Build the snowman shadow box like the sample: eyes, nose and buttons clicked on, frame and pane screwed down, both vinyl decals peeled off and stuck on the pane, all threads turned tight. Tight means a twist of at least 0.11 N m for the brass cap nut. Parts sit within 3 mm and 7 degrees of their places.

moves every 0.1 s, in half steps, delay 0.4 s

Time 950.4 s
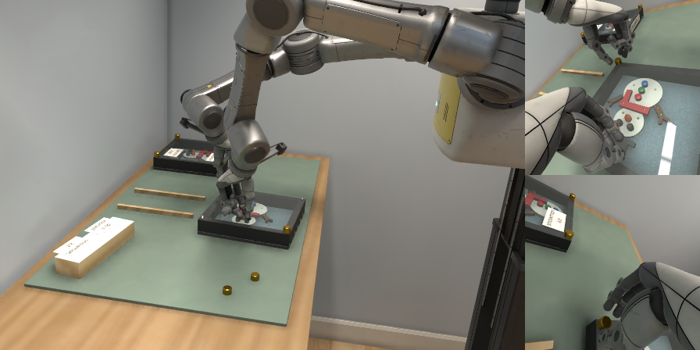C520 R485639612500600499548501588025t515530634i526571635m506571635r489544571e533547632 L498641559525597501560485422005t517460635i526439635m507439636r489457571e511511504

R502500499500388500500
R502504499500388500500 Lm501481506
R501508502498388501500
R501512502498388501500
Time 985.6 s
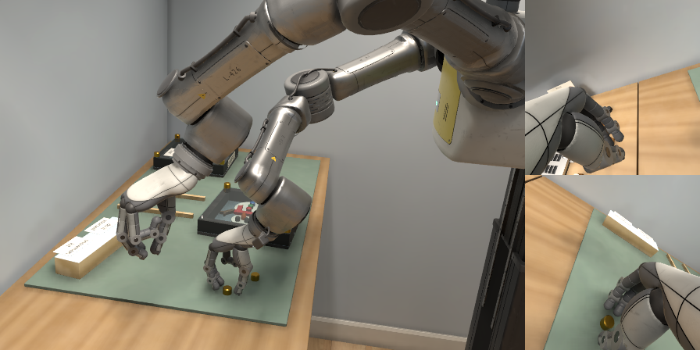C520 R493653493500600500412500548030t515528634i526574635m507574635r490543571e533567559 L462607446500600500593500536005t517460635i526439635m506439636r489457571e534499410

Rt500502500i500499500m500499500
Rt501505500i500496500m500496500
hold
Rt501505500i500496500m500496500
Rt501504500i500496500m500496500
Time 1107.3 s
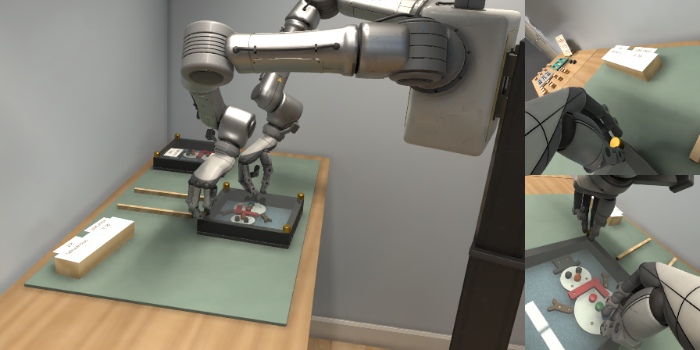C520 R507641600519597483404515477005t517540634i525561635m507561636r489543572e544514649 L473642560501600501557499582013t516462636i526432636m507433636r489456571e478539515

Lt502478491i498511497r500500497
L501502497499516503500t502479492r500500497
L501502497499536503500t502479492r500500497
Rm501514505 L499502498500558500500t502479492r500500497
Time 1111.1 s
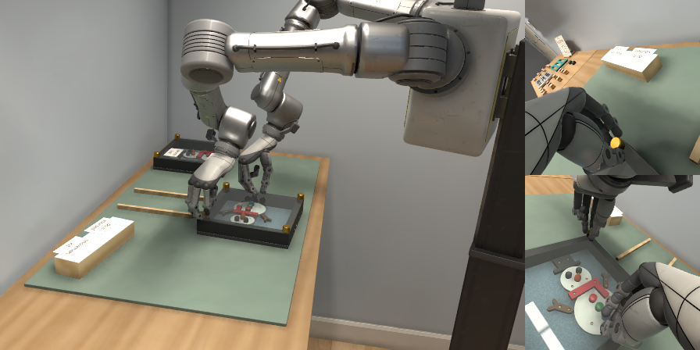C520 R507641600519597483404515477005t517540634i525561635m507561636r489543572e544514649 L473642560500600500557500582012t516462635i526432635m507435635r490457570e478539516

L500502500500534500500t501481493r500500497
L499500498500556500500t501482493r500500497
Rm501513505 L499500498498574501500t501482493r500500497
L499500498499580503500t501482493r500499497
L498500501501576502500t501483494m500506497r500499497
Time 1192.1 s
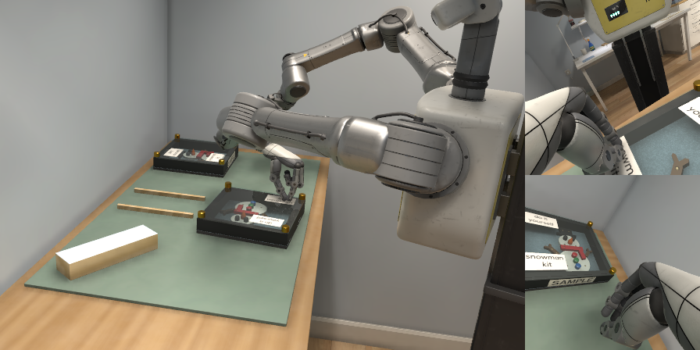C520 R512629681500600500445500583006t517540634i525561635m507562636r489543572e602533654 L527642592510596475405517527000t517458632i520446635m507453576r489456567e500576534

Lt500502500i500502499m500500501
Lt500500501i499499500
L506496494502502503500t499503500i498490499
L509494492502502508500t499503501i497484501
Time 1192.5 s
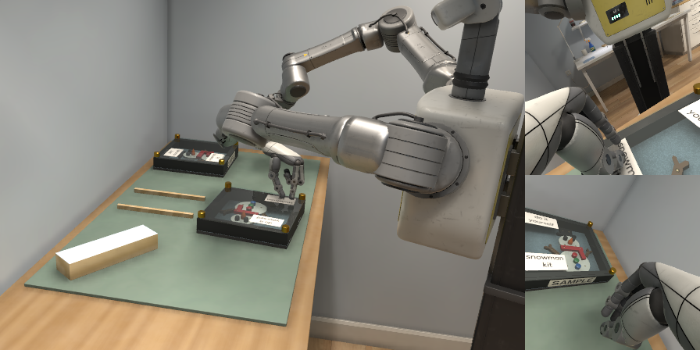C520 R512629681500600500445500583006t517540634i525561635m507562636r489543572e602533654 L527640593510596475405517527004t516466633i519439637m507453580r489457571e500575534

L512496493504502511500i499490499
L514498492504502511500i499496499
L516500491504502511500
L514504492504502511500t500499500e502482503
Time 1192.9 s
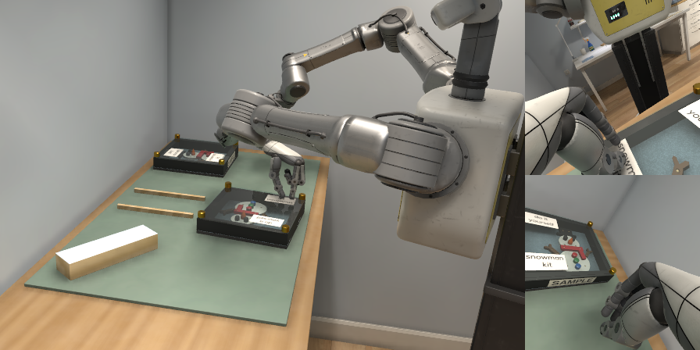C520 R512629681500600500445500583006t517540634i525561635m507562636r489543572e602533654 L527640592508597476405514528008t516468634i517434637m507453580r489457571e499573534

L509506495504502507500e505490504
L503510498
L501510497500500500500
L501508497
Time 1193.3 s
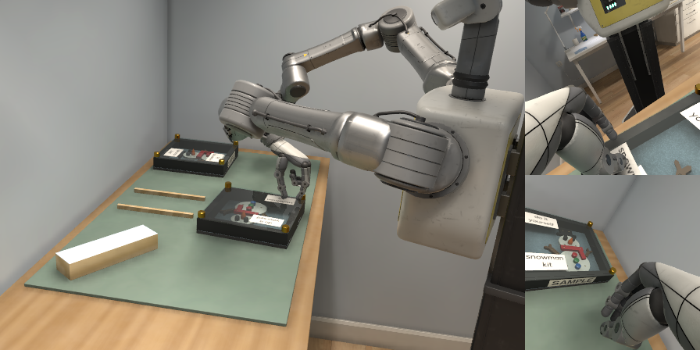C520 R512629681500600500445500583006t517540634i525561635m507562636r489543572e602533654 L530640591498598479405505530011t515469634i516430636m507453580r489457571e499568533

L502510496
L501514495
L501516495
L501520495t500500501
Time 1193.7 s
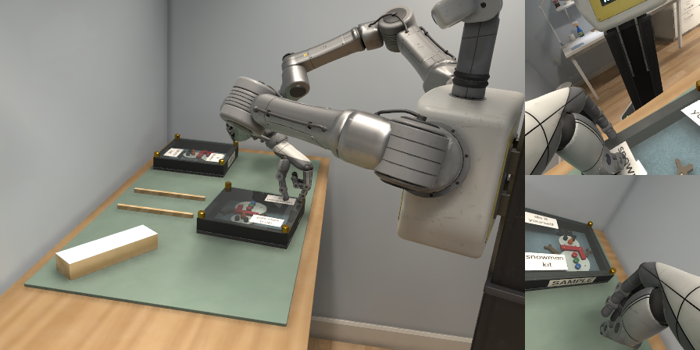C520 R512629681500600500445500583006t517540634i525561635m507562636r489543572e601533654 L530642591497598479405503530010t516468634i516430636m507453580r489457571e499568534

hold
L501520495
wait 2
L504520495498500501500
L506522494500500504500
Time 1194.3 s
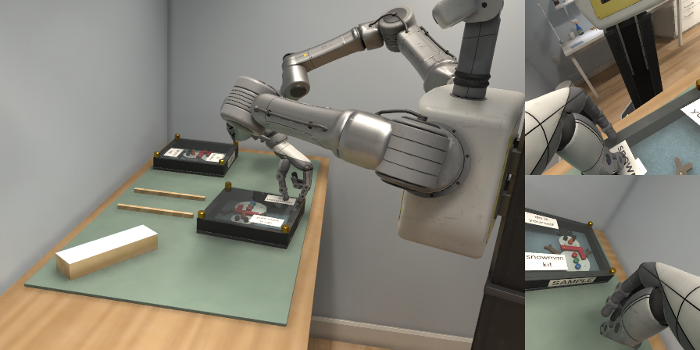C520 R512629681500600500445500583006t517540634i525561635m507562636r489543572e601533654 L530642592496598480405502530008t516466634i516430636m507453580r489457571e499568534

L505522493500502504500t500502501
L503522494500502504500t500502501
Lt500502501
hold
hold
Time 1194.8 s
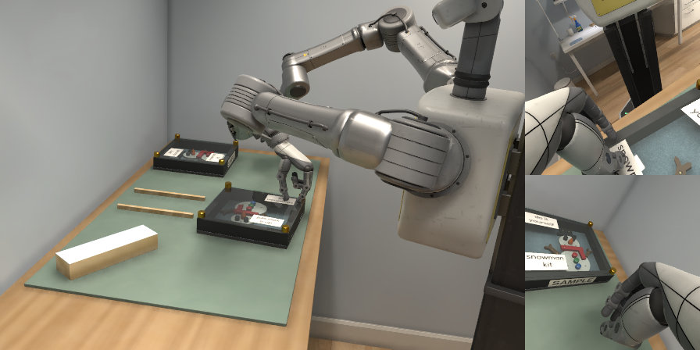C520 R512629681500600500445500583006t517540634i525561635m507562636r489543572e601533654 L530642592492598481404498529008t516467634i516431635m507453580r489457571e499566534

L501522495t500497500i500500501
Lt501496499i501500500
L503522494t503485496i502510497m500500498r500499498
L505522493t505472490i504522491m500500496r500500497
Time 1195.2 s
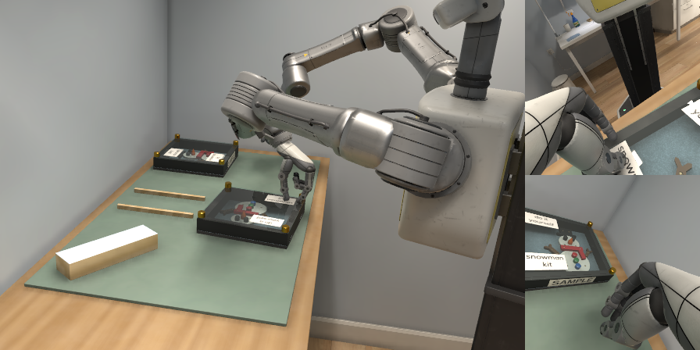C520 R512629681500600500445500583006t517540634i525561635m507562636r489543572e601533654 L530642591490598482405496530009t516467635i516432635m507453580r489457571e499565534

Lt507464485i505529486r500500497
Li504519490m500500497r500500497
Lt505476489i503515492m500500497r500500497
Li503514492m500500497r500500497
L507516492t505477488m500500497r500499497
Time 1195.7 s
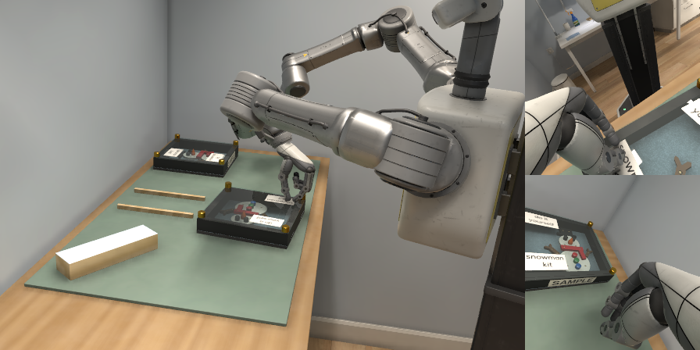C520 R512629681500600500445500583006t517540634i525561635m507562636r489543572e601533654 L530643591490598482405496529000t518457631i519446630m507453577r489457568e499565534

Lt504479489i503512493m500500497r500499497
Lt504481490i503511494m500500497r500499497
Lt504481490i501512493m500500497r500499497
Lt504482490i497510494m500500497
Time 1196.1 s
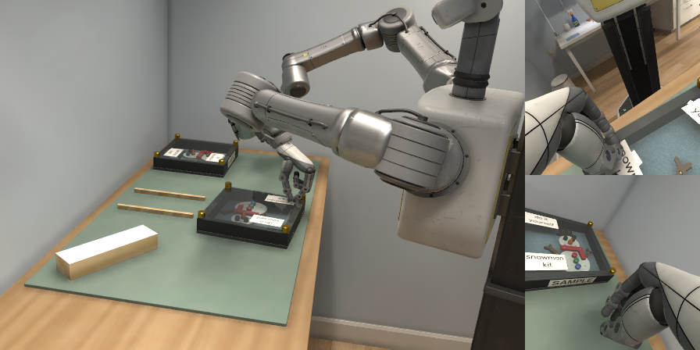C520 R512629681500600500445500583006t517540634i525561635m507562636r489543572e601533654 L531643591490598482405496530000t518456631i519446630m507453574r489456565e499565534

Lm500499497r500499499
Lt504483491r500499499
L503506494t505475485i497516489m500499499
L501500495t506474484i498517488
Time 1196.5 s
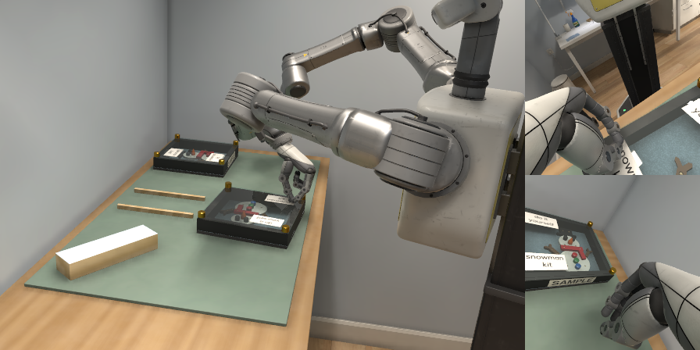C520 R512629681500600500445500583006t517540634i525561635m507562636r489543572e601533654 L531643591490598481405496530000t518454629i525446630m507453570r489455561e499566533

L500492496t505477486i500517488m500499499r500499499
L498484497t506472485i507523485
L499484498t494535506i498481508m500502513r500503511
L499492498t494531506i498483508
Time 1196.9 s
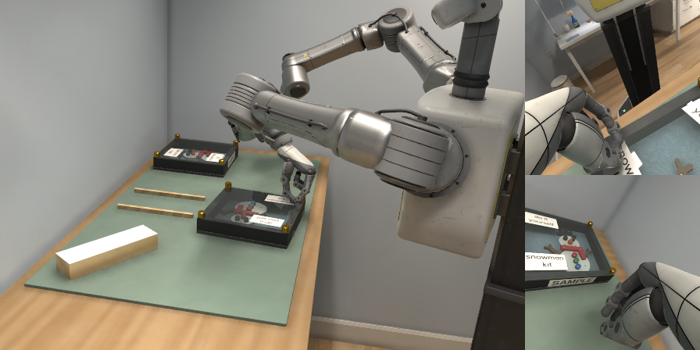C520 R512629681500600500445500583006t517540634i525561635m507562636r489543572e602533654 L531644591491598481405497530000t518454628i519445629m507452568r489454560e499566533

Lt494531505i498485507
Lt497516501i500498502
L502498496i500503500r500500501
Li499490500
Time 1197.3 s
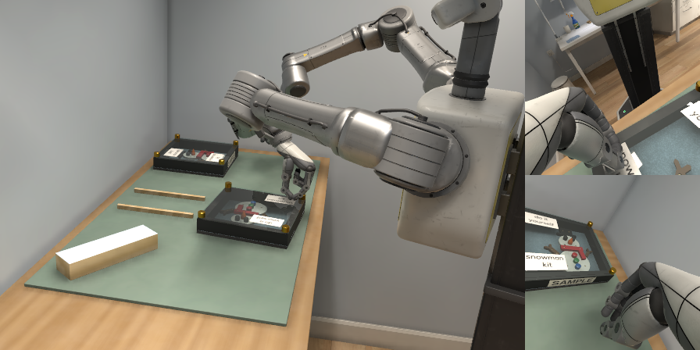C520 R512629681500600500445500583006t517540634i525561635m507562636r489543572e602533654 L530641591491598481405497530014t515474633i517434634m507454577r489457568e499565533

L504496495499500498500t500499499
L506492494499498494500t501494500
L508492493497498490500t502490500
L509492492497498490500t501493500
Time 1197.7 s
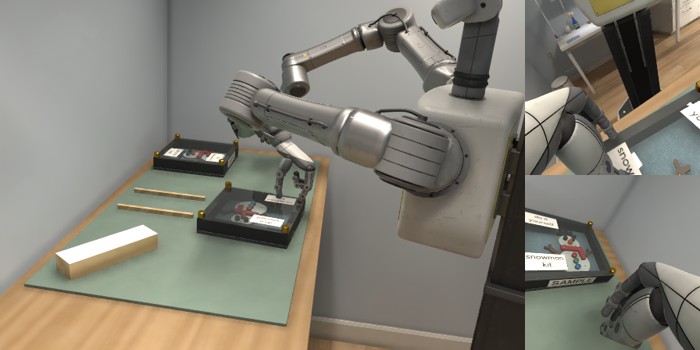C520 R512629681500600500445500583006t517540634i525561635m507562636r489543572e602533654 L530641591491598481405497530032t512490634i517430636m507453580r489457571e499565533

L509494492497498490500t501494500
L509496492497500490500t501496500i500501499
L509498492498500489500t501496500
L509498492498498489500t501495499i501508498m500500499r500500499
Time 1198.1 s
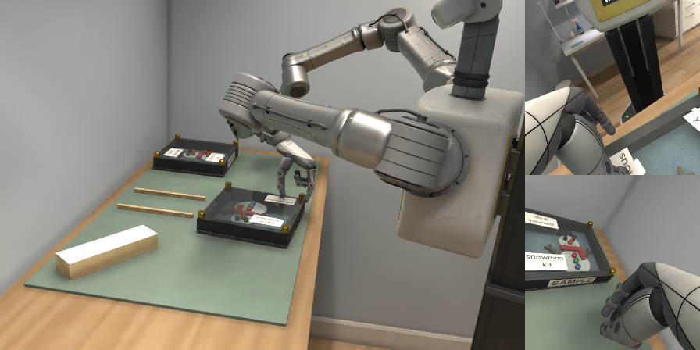C520 R512629681500600500445500583006t517540634i525561635m507562636r489543572e602533654 L532640590497598479404503529029t513482634i516420636m507453580r489457571e498566532

L508498493497498490500t500499500i500501500m499500500r500500501
L506498494498498492500t500497500i500503500r500499500
L506500494499498494500t501488498i501510498m500500497r500500498
L506502494498500497500t500501500i500498500m500499500r500500499
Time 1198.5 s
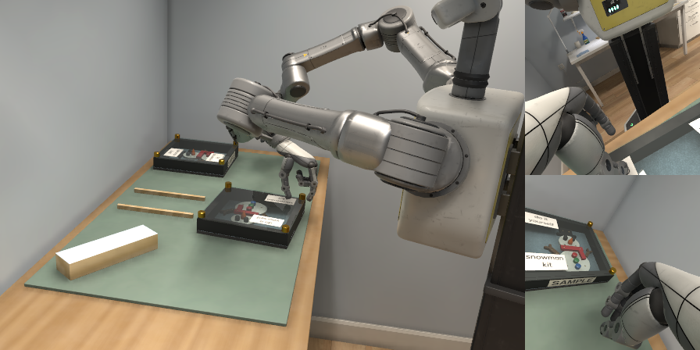C520 R512629681500600500445500583006t517540634i525561635m507562636r489543572e602533654 L534639589505597477405512528023t514477634i516423635m507453580r489457571e497569532

L503506494499500498500m500500501r500500501
L501508495t499507501
L500508496r500500501
L496506498
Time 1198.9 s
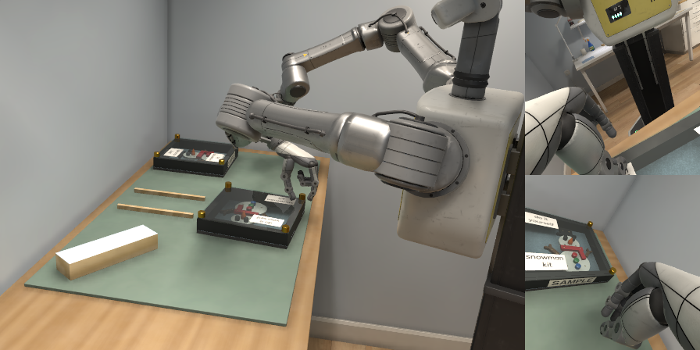C520 R512629681500600500445500583006t517540634i525561635m507562636r489543572e602533654 L536639588510596475405517527012t515470633i517430634m507453578r489456570e497571531

L485504502
L474504503
L465502504t499505501
L462502506
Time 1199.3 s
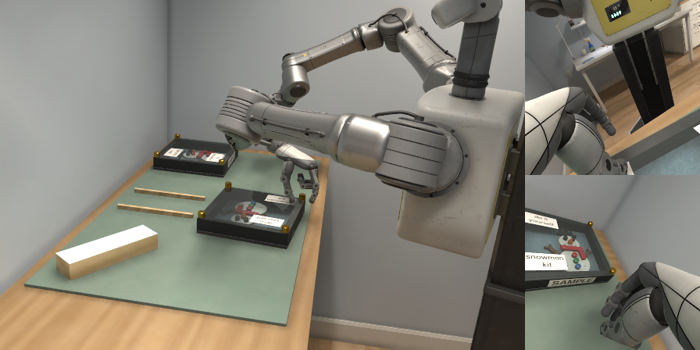C520 R512629681500600500445500583006t517540634i525561635m507562636r489543572e602533654 L535641588510596475405517527021t514475633i517422635m507453580r489456571e497572531

L460502507t499507502
L462502506t498508502
L466502506t498509502
L473502504t498510501
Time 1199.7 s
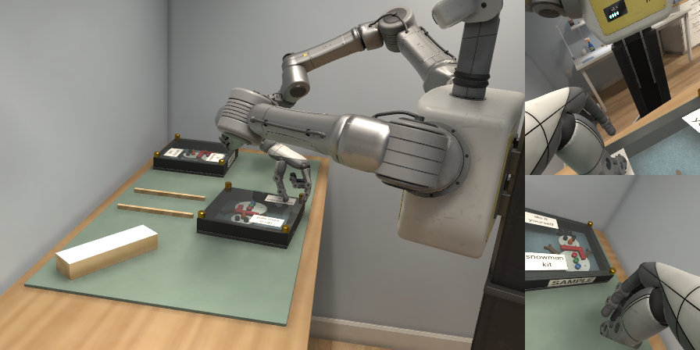C520 R512629681500600500445500583006t517540634i525561635m507562636r489543572e601533654 L529641590510596475405517527018t515472633i517422635m507453581r489456571e498574532

L483498503t498510501
L503492501t498511501
L539490500
L570492496t500502500
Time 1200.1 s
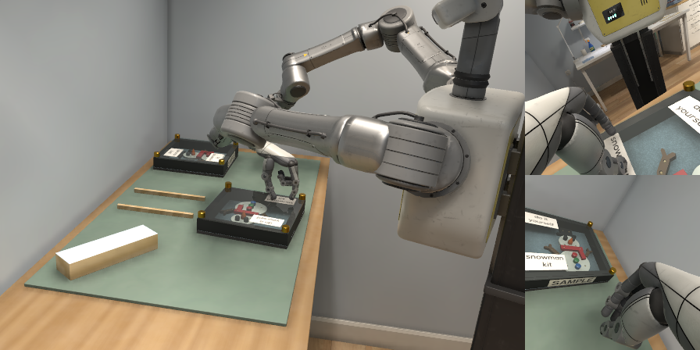C520 R512629681500600500445500583006t517540634i525561635m507562636r489543572e601533654 L521641592510596475405517527019t515473634i517422635m507453581r489456571e500576534

L575498493t501495499
L563504493t501494499
L535508493t501495499
L507508496
